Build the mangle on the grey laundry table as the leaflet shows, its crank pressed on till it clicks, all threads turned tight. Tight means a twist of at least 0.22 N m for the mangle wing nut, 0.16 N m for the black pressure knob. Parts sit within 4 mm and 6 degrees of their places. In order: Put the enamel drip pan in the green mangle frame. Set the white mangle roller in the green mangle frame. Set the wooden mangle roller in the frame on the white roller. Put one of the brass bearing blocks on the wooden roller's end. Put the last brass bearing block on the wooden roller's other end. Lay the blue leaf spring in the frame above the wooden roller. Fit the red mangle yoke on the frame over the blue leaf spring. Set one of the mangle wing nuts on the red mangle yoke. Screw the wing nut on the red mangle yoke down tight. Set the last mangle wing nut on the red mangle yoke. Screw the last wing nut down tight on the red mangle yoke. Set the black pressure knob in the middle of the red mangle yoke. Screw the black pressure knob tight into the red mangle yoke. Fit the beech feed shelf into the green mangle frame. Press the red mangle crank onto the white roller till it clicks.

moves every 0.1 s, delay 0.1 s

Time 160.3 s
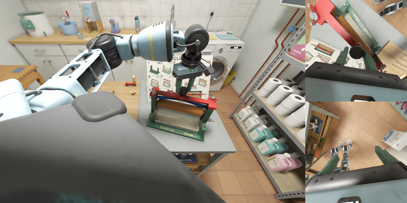C546 R605565216500600500572500430110e601507139 L535585352501600499409500459046e458543354 E545546

L499500499500445501500
L500500500500445501500e498496500
L500500500500445501500
L500500499500445501500
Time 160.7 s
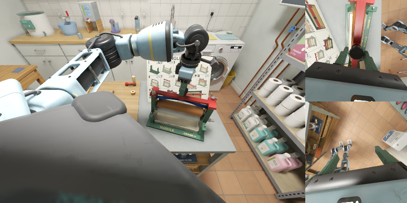C546 R605565216500600500572500430110e601507139 L535585352501600499469499405046e458542354 E545546

L500500499500445501500
L500500499501445501500
L500500499501445501500
L501500500500446501500e500496500
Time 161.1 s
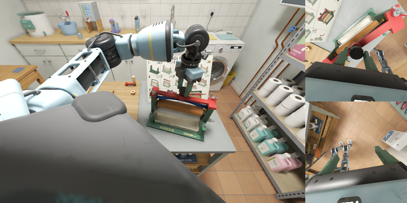C546 R605565216500600500572500430110e601507139 L535585351500600500549500413046e458542354 E545546

L501500500500445500500
L501499499500445501500
L500499500500445501500
L501500500501445501500
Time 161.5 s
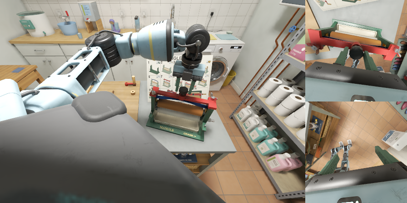C546 R605565216500600500572500430110e601507139 L535585351500600500597500477046e458541354 E545546

L501501500501445501500
L501500500500445501500e501496500
L501500501500445501500
L500500501500446501500
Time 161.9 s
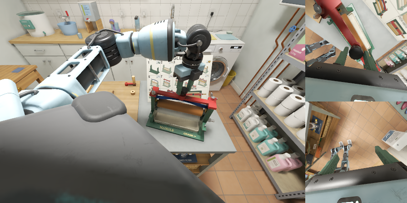C546 R605565216500600500572500430110e601507139 L535584351499600500583501556046e459540353 E545546

L500500500500449500500
L500500500500468500500
hold
hold
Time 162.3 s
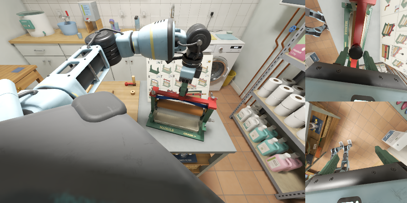C546 R605565216500600500572500430110e601507139 L535584351499600500537501593046e459539353 E545546

L500500500500500500488
hold
hold
hold
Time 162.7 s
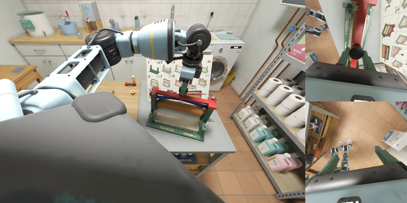C546 R605565216500600500572500430110e601507139 L535584351499600499537501593038e459539353 E545546

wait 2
L500500501500523500500
L500500500500546499500e500499500
L500500500500554499500
L500500501500555499500
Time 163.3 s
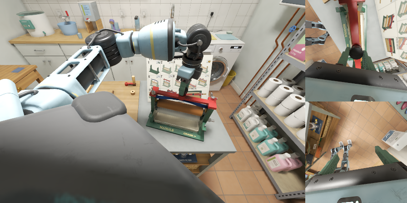C546 R605565216500600500572500430110e601507139 L535584351499600500565501576038e459539353 E545546

L500500501500556499500
L500500501500555498500
L500500501500554498500e497500500
L499500501500555498500
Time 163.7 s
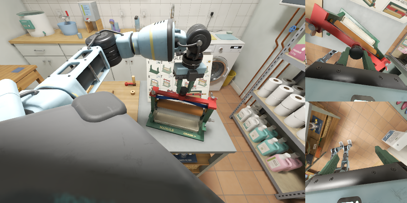C546 R605565216500600500572500430110e601507139 L535584351499600500600501503038e459540354 E545546

L500500501500555498500
L500500501499555499500
L500500501499555499500
L500500501499554498500e497500500
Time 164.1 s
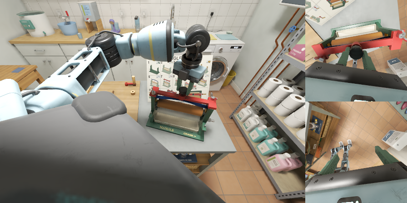C546 R605565216500600500572500430110e601507139 L535585351500600500570501428038e458541354 E545546

L500500502499555498500
L500500502499556498500
L500500502499555499500
L500500502499554499500
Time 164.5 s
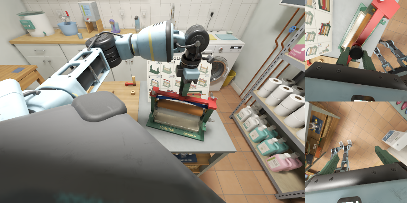C546 R605565216500600500572500430110e601507139 L535585351500600500494500400038e458542354 E545546

L500500502499555499500
L500500502499555499500e500499500
L501500502499554499500
L501500502499555499500
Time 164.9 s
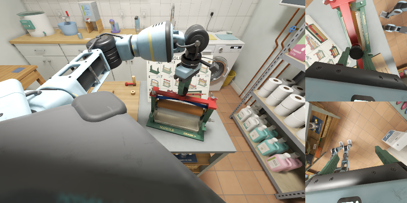C546 R605565216500600500572500430110e601507139 L535585351501600499423500436038e458543354 E545546

L501500501499555499500
L501500501500555499500
L501500501500555499500
L501500501500554499500e501498500
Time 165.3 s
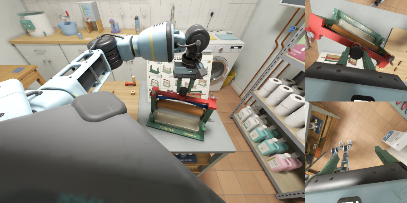C546 R605565216500600500572500430110e601507139 L535585351500600498401500514038e459544354 E545546

L501500501500555498500
L501500501499555498500
L501500501499555498500
L501500501499551498510
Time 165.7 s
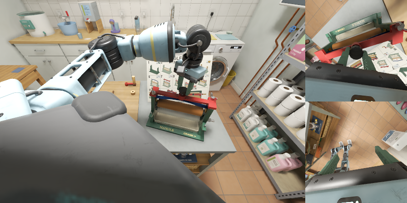C546 R605565216500600500572500430110e601507139 L535585351499600499443500582038e460543354 E545546

L501500501500531499508
L500500500500507500500
L500500499500479500500
L499500500500457500500e498497500
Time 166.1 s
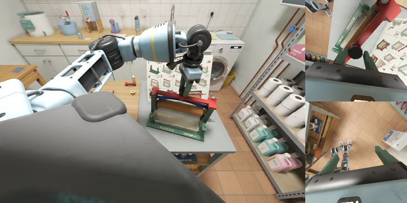C546 R605565216500600500572500430110e601507139 L536585351499600500486500599046e460544353 E545546

L499500501500447500500
L500500501500446500500
L500501500500445501500
L500500500500445501500
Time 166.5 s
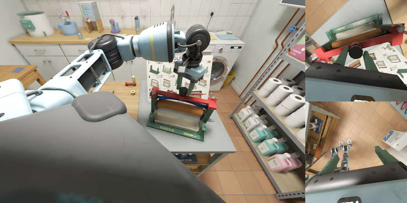C546 R605565216500600500572500430110e601507139 L535585352500600499424501565046e459544354 E545546

L499500500500445501500e499497500
L499500500500445501500
L499499500500445500500
L499500500500445500500
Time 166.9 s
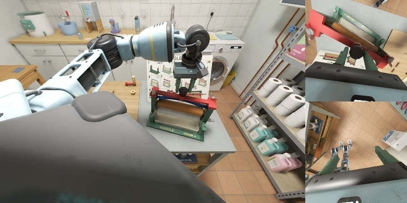C546 R605565216500600500572500430110e601507139 L535585352500600499401500488046e459543354 E545546

L499500500500445501500
L500500499500445501500e499496500
L500500499500445501500
L500500499500445501500
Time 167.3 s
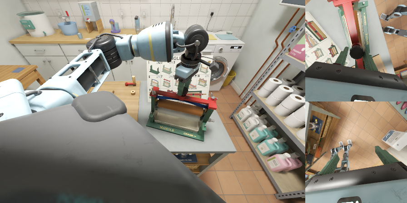C546 R605565216500600500572500430110e601507139 L535585352501600499442499418046e458543354 E545546

L500500499500446501500
L500500500501446501500
L500500500501445501500
L500500499500445501500e500496500
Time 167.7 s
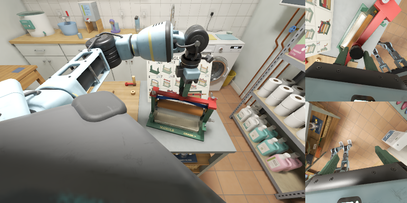C546 R605565216500600500572500430110e601507139 L535585351501600500521500402046e458542354 E545546

L500500499500445500500
L500500500500445501500
L501500500500445501500
L501500499500445501500
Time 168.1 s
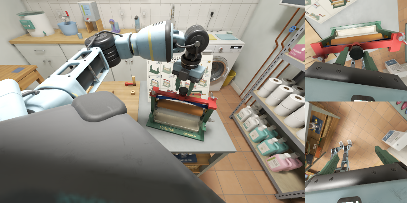C546 R605565216500600500572500430110e601507139 L535585351500600500586500449046e458541354 E545546

L501500499500445501500
L501500500500445501500e501496500
L501500501500445501500
L500499501500446501500
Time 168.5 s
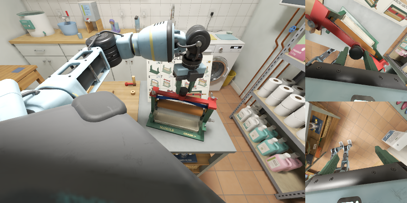C546 R605565216500600500572500430110e601507139 L535585351500600500596500530046e459540354 E545546

L500500500501445501500
L500500500501448501500
L501500500500468501500
hold
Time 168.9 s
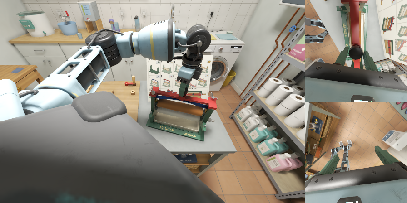C546 R605565216500600500572500430110e601507139 L535585351499600500545500589046e459540353 E545546

hold
L499500500500500500488
hold
hold
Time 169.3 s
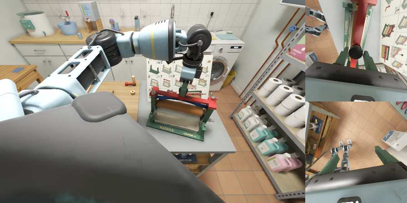C546 R605565216500600500572500430110e601507139 L535585351499600500536501593040e459540353 E545546

hold
hold
hold
L500500501500523499500
L500500501500546499500e499499500
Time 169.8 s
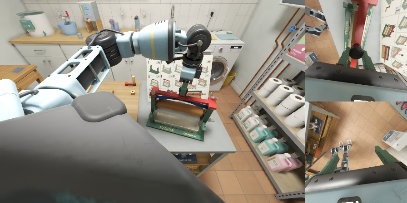C546 R605565216500600500572500430110e601507139 L535585351499600499540501592038e459540353 E545546

L500500500500555499500
L500500501500555499500
L499500501500555499500
L499500501500555498500
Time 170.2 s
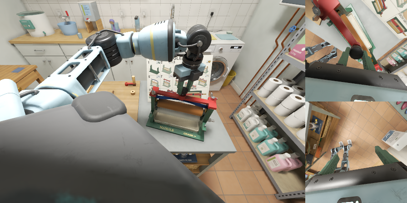C546 R605565216500600500572500430110e601507139 L535585351499600500594501534038e459540354 E545546

L499500501499555498500e497500500
L499500501499555499500
L499500501500555499500
L499500501500555498500
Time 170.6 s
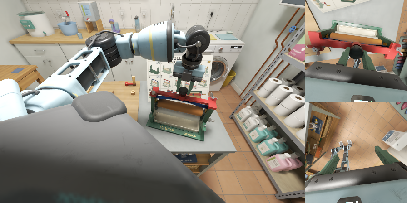C546 R605565216500600500572500430110e601507139 L535585351499600500589501454037e459541354 E545546

L499500502499555498500
L500500502499555499500e498500500
L500500502499555499500
L500500502499555498500
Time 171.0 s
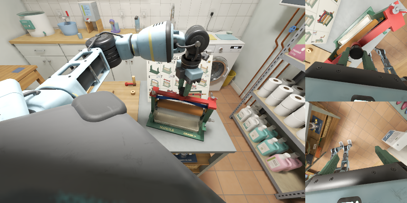C546 R605565216500600500572500430110e601507139 L535585351500600500526500403038e458542354 E545546

L500500502499555498500
L500500502499554499500
L500500502500554499500e500499500
L500500502500555499500
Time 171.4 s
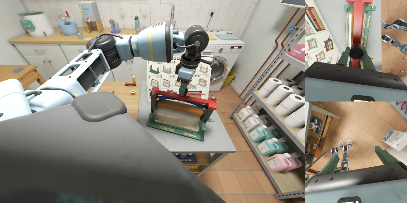C546 R605565216500600500572500430110e601507139 L535585351501600499447500415038e458543354 E545546

L501500502499555499500
L501500502499555499500
L501500502500555499500
L501500501500555499500
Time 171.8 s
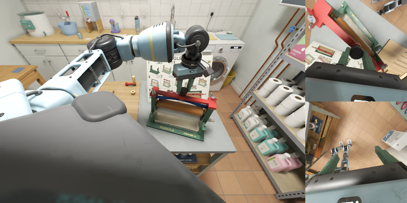C546 R605565216500600500572500430110e601507139 L535585352500600498402500482038e459543354 E545546

L501500501500555499500e500498500
L501500501500555498500
L501500501499555498500
L501500501499555498500
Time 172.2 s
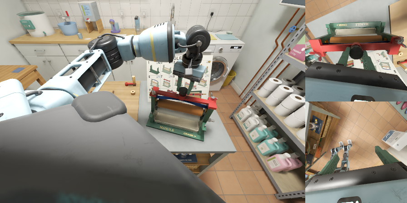C546 R605565216500600500572500430110e601507139 L535585352499600499421500561038e459543354 E545546

L501500501500555498500
L501500500500551499510
L500500501500532499509
hold
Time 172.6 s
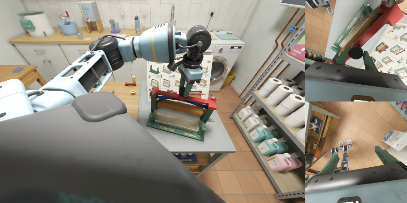C546 R605565216500600500572500430110e601507139 L536585351498600500485500599048e460544354 E545546

L500500500
L500500499500496500500
L500500500500477500500e500496500
L500500500500457501500
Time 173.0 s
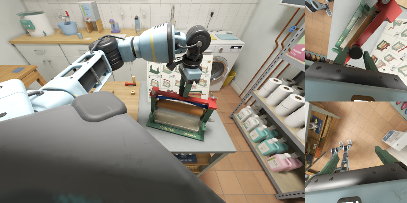C546 R605565216500600500572500430110e601507139 L535586351499600499482500598047e460544354 E545546

L500499501500447501500
L500500501500445501500
L499500501500445500500
L499501500500446500500
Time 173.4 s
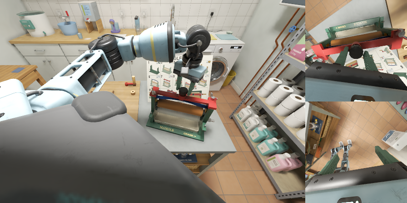C546 R605565216500600500572500430110e601507139 L535585352499600499418500557047e460544354 E545546

L499500500500445501500e498497500
L500500500500445501500
L500500500500445501500
L499501499500445501500
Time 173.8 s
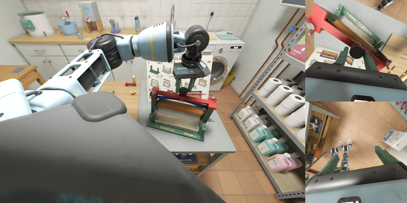C546 R605565216500600500572500430110e601507139 L535586352500600498403500477047e459543354 E545546

L499499500501446501500
L499500500501445501500e498496500
L499500499500446500500
L500500499500445500500
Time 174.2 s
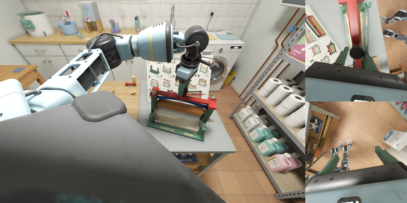C546 R605565216500600500572500430110e601507139 L535586352501600499451500413047e458543354 E545546

L500500500500445501500
L500500499500445501500
L500500499500445501500
L500500499500445501500e500496500
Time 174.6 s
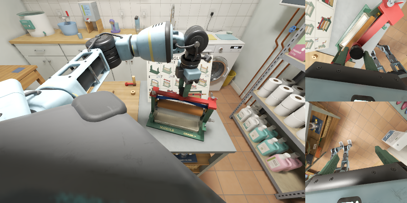C546 R605565216500600500572500430110e601507139 L535586351501600500530499405047e458543354 E545546

L501500500500445501500
L501499500501445501500
L500500499500445501500
L501500499500446501500
